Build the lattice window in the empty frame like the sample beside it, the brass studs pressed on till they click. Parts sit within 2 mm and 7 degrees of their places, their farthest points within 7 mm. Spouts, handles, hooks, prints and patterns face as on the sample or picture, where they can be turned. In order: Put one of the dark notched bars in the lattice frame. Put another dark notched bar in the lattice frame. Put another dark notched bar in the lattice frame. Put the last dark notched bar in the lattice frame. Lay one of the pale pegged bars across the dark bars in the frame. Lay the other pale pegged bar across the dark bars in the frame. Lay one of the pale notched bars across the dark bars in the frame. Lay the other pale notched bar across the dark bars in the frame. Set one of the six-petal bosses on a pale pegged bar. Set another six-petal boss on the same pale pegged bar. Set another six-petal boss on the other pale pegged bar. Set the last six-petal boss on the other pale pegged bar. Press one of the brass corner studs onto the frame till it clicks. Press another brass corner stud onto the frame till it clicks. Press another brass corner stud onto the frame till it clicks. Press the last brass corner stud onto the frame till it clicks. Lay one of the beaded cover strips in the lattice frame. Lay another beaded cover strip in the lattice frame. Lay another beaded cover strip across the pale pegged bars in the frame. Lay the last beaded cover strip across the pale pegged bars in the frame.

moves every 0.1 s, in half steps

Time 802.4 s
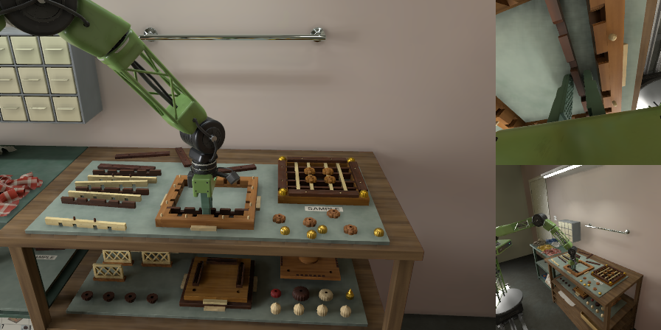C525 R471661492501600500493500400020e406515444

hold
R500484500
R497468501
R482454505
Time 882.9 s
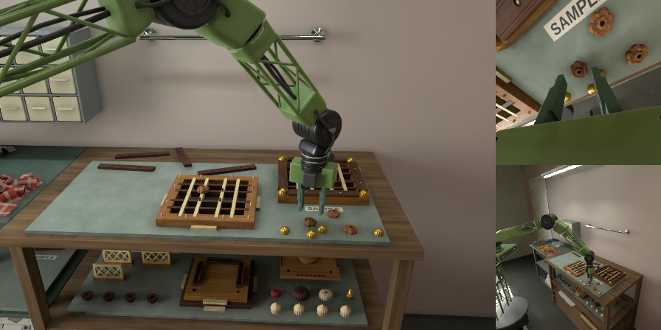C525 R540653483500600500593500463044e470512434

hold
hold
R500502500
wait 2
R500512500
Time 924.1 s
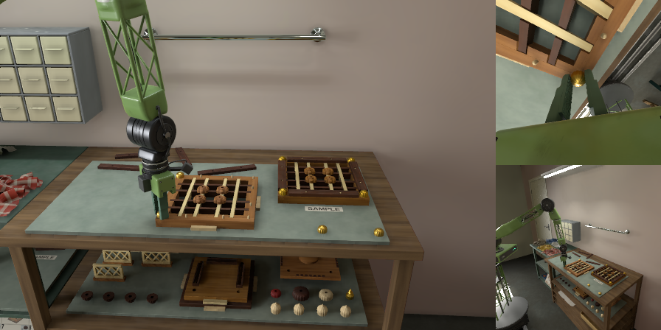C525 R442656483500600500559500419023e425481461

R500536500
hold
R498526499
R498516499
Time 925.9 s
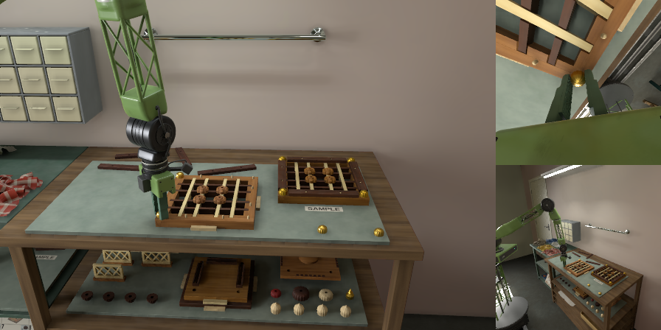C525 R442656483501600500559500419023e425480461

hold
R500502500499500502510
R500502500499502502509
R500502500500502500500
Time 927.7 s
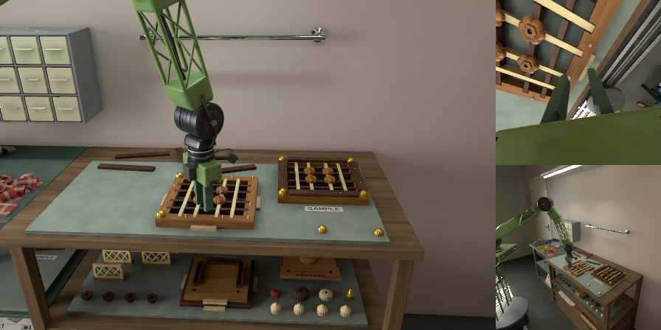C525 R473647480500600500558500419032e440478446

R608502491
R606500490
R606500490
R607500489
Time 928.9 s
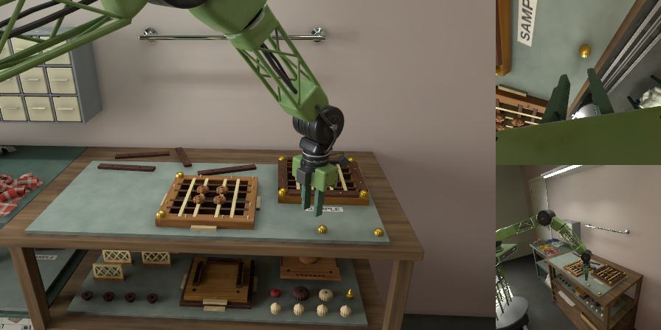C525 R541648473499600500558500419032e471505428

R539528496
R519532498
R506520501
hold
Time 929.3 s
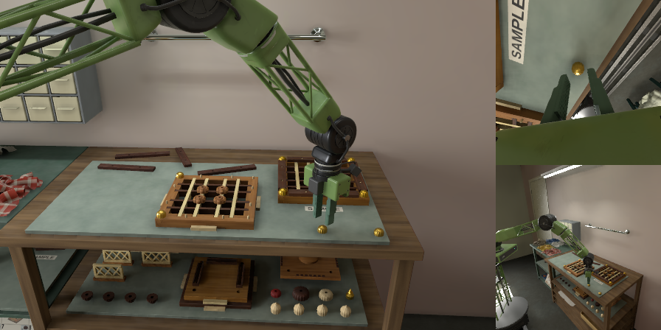C525 R546654473500600500558500419032e474513427

hold
R500512500
R500524500
R500530500
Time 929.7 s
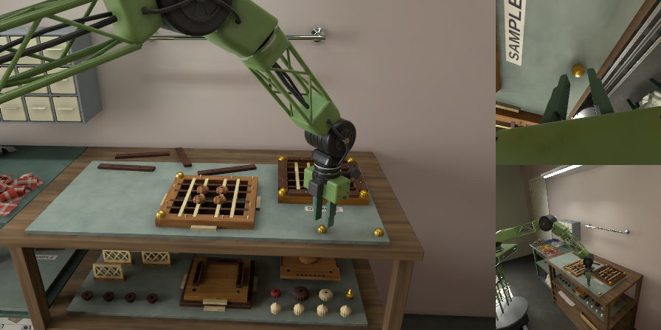C525 R546656473500600500558500419032e474514428

R500526500
R500524500
R500522500
R500514500
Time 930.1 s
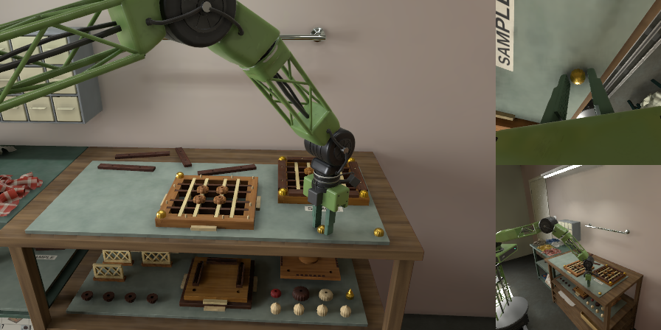C525 R546661473500600500558500419032e475518428

hold
hold
R502498501500500500468
hold
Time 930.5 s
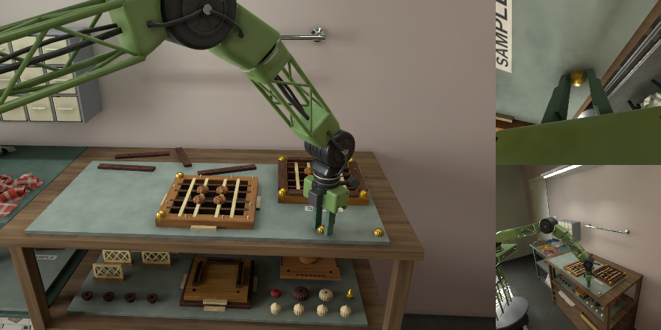C525 R547662473500600500558500419026e476519428

R500500500
hold
hold
hold
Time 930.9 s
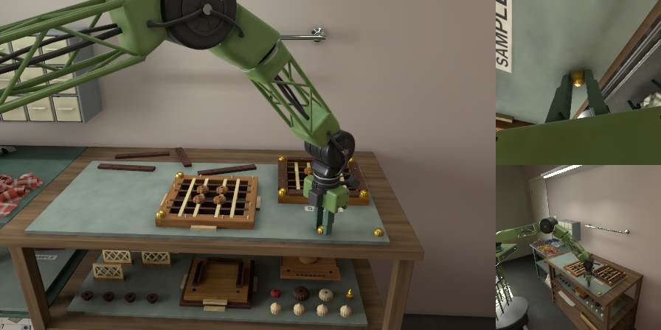C525 R547662473500600500558500419023e476519428

hold
hold
R500480500
R498460504
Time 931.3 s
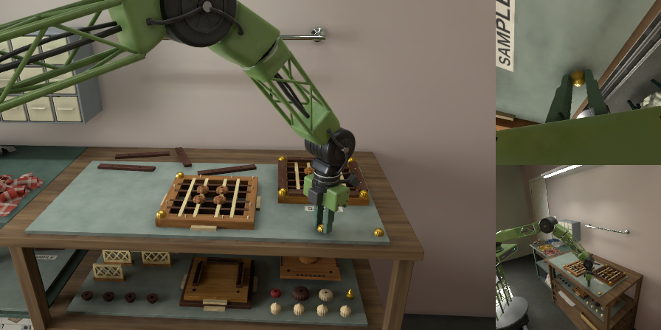C525 R547659473500600500558500419023e475518428

R487440518500498500500
R473438538500496500500
R455450563500494500500
R442470581500494500500
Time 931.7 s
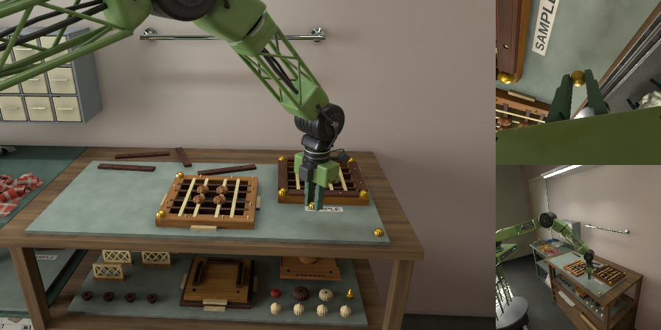C525 R540648483500600500561500421023e470509432

R436488594500492500500
R435496595500492500500
R436500594500492500500
R434502593499494502500
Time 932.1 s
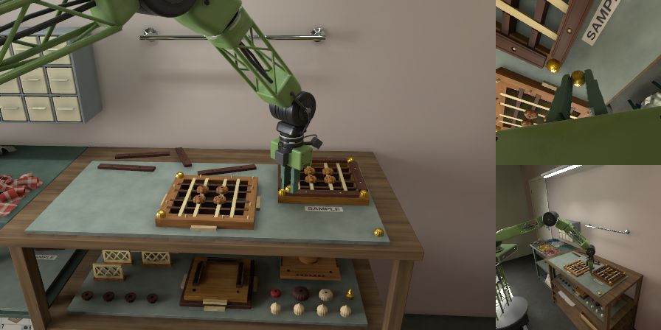C525 R526647503500600500565500424023e460508445

R434500593500494500500
R435500595500492500500
R433500595500492500500
R437502592502492501500
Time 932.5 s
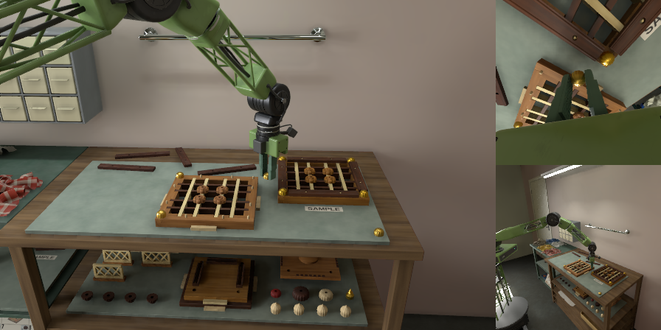C525 R512647524500600500569500428023e450512457

R444502582502494501500
R452508568500494500500
R469518543
R485524522
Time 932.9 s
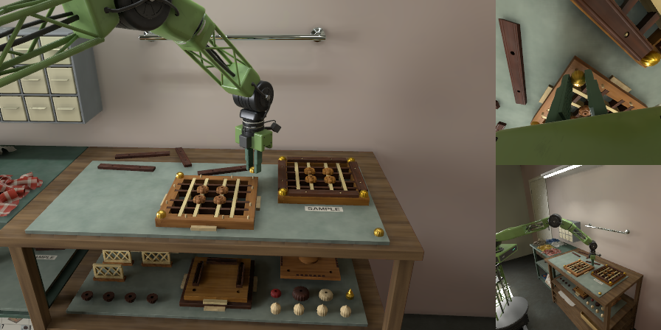C525 R503650536500600499572499430023e443517466

R497518505
hold
hold
hold
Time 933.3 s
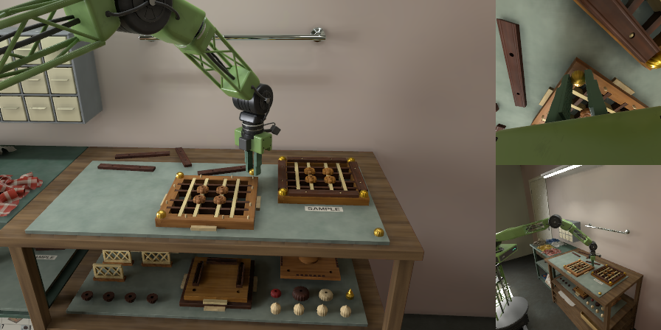C525 R503651536500600500572500430023e443518466

R500510500
R500520500
R500526500
R500526500
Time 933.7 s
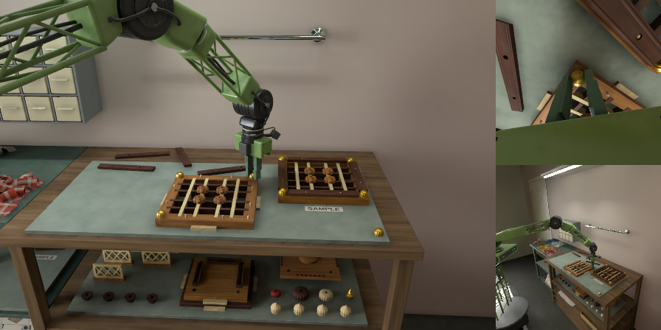C525 R503655536500600500572500430023e443521467

R500528500
R500534500
R498538499
R498536499
R498526499
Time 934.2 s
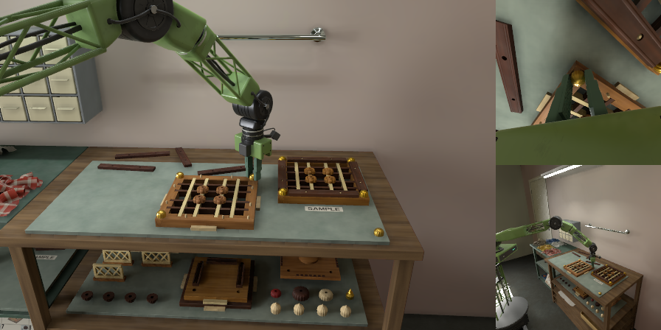C525 R503656536501600500572500430023e443522467

R498516499
R498514499
hold
hold
R498506499
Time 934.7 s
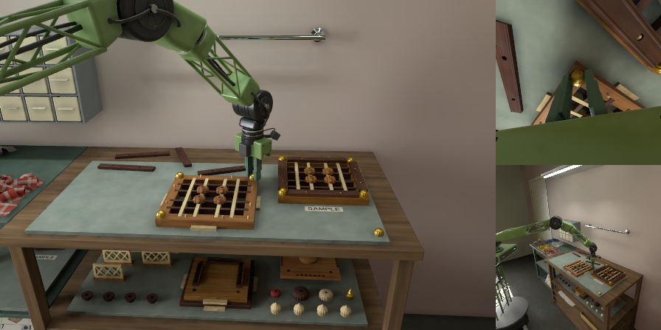C525 R503656536501600500572500430023e443522467

R498498499
R498494499
R498492499
hold
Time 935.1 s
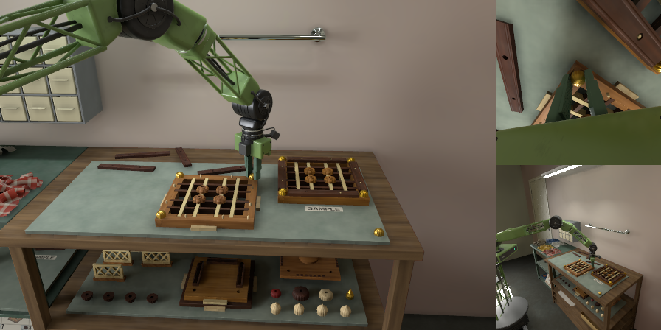C525 R503655536501600500572500430023e443521467

hold
hold
R500502500
R500506500
hold
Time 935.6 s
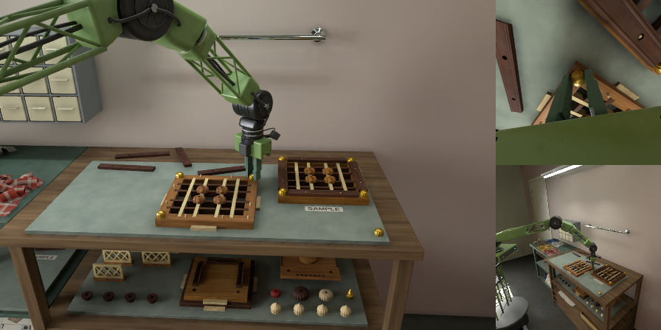C525 R503656536500600500572500430023e443522467

hold
R501502498500500500510
R501502498500500500509
hold
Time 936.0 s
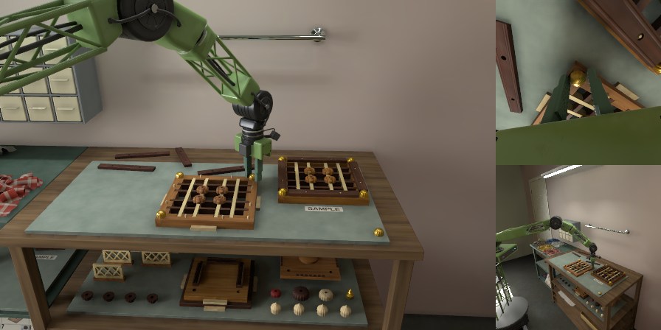C525 R503656536500600500572499430033e443522467

hold
hold
hold
R500484500
R503470499
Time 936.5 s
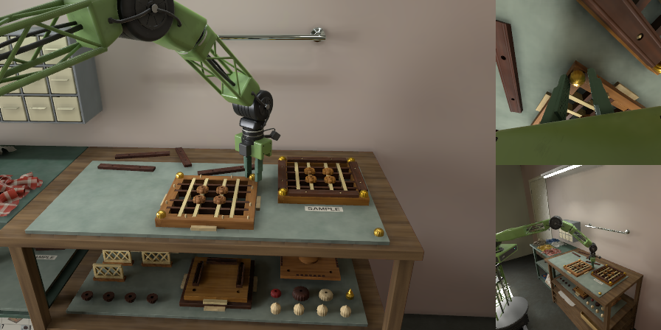C525 R503655536500600500572500430032e443521467

R515462487
R533468471
R555478453
R571488438
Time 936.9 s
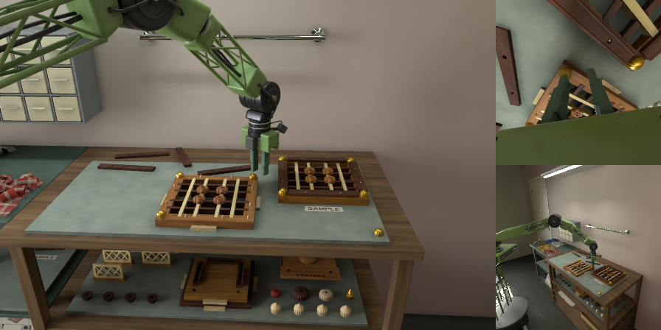C525 R510648531500600500572499430032e446516462

R580496434
R581498432
R581500432
R581500432
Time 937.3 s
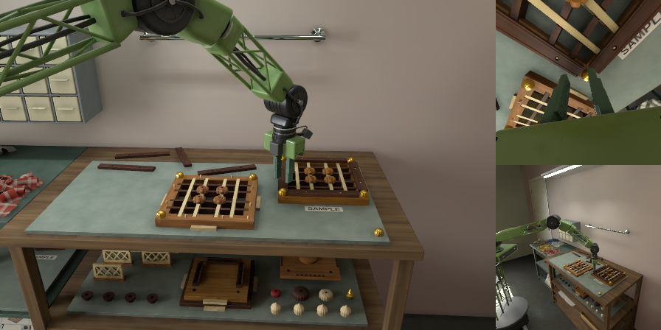C525 R527647516500600500572500430032e457517452

R583502431
R582502430
R581500432
R580498434
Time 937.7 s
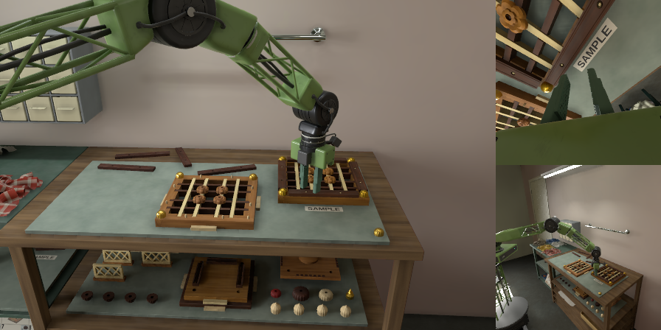C525 R544647501500600500572500430032e467522442

R581500432
R581502432
R581502432
R583500433
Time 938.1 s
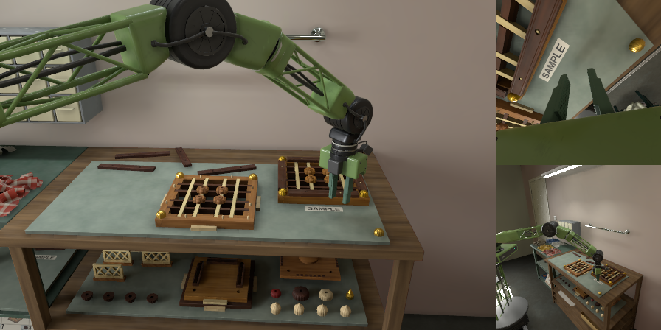C525 R561647487500600500572500430032e476529432

R581500432
R577502435
R566510445
R551522458
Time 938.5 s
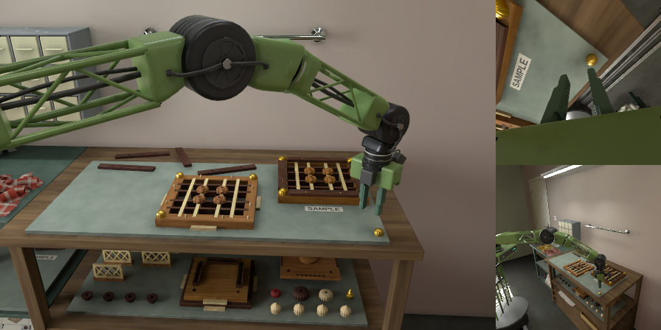C525 R578648473500600500572500430032e484540422

R530530474
R514530489
R504520497
hold
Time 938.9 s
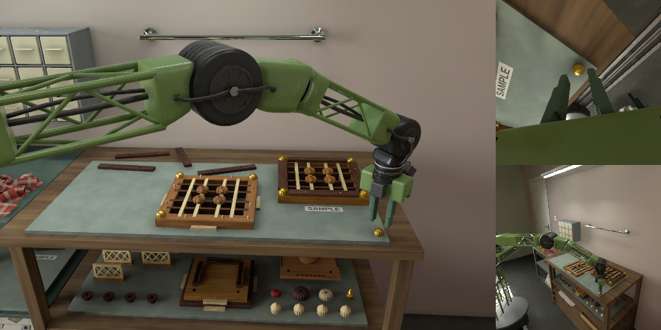C525 R582654469500600500572500430032e486548420

R500498500
hold
hold
hold
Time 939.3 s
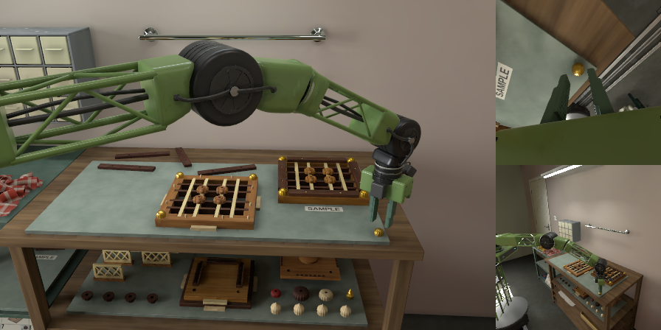C525 R582654469500600500572500430032e486548420

R500510500
R500524500
R500530500
R500528500
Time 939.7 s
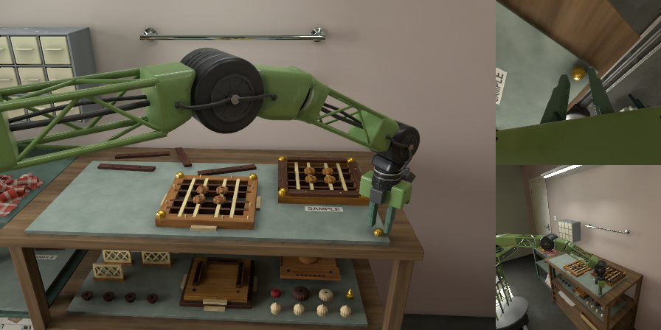C525 R582658469500600500572500430032e487551420

R500524500
R502522501
R502512501
hold
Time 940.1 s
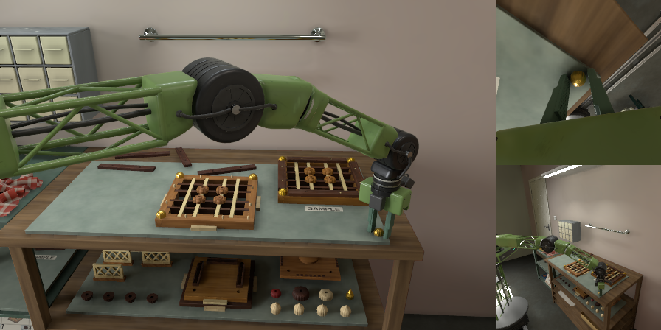C525 R582662469500600500572500430032e487555420

hold
R498500499500500500468
hold
R500500500
hold
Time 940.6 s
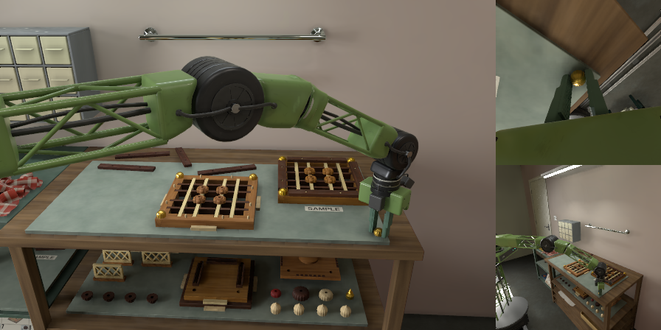C525 R582662469500600500572500430024e487555420

hold
hold
hold
hold
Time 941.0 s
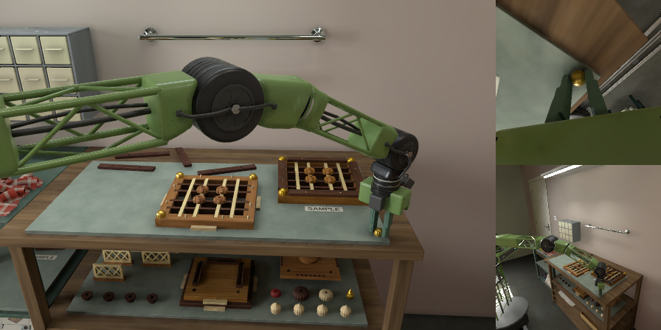C525 R582662469500600500572500430023e487555420

R500482500
R496464500
R479448503
R460446505500502500500
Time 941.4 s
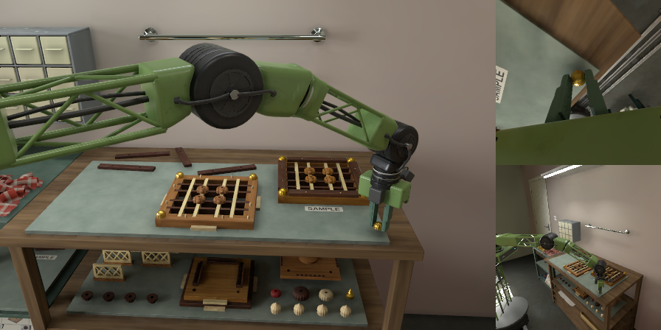C525 R580656469500600500572500430023e486546420

R432456508500506500500
R412472509500508500500
R399486512499508502500
R396494511499506502500
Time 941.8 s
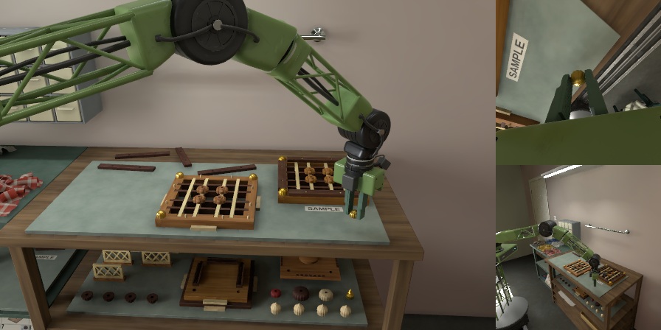C525 R563649472501600500568499427023e479521424

R393500511499506502500
R393500511499508502500
R395500512501508503500
R395498512502508501500
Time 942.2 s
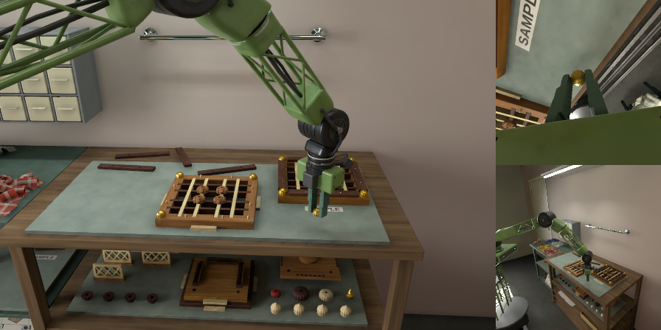C525 R540649474501600500564500423023e470505429

R395498512500508500500
R395498512499508502500
R395500512499508502500
R396500511499508502500
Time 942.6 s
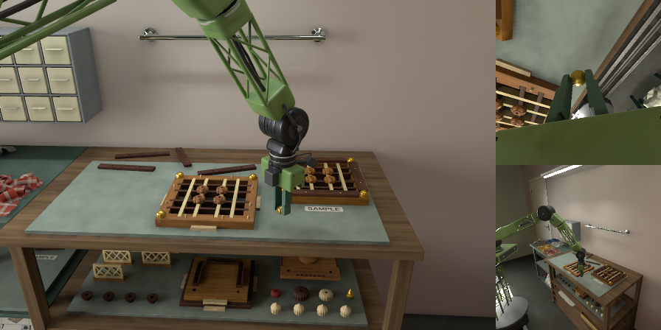C525 R517649477501600500559500419023e461494435

R405500510499506502500
R421502509499504502500
R446508506500504500500
R470514503
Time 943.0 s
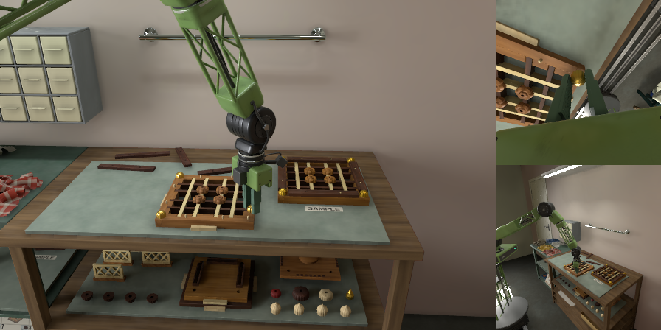C525 R500650479501600500556500417023e453488440

R488514501
R497506501499500502500
hold
hold
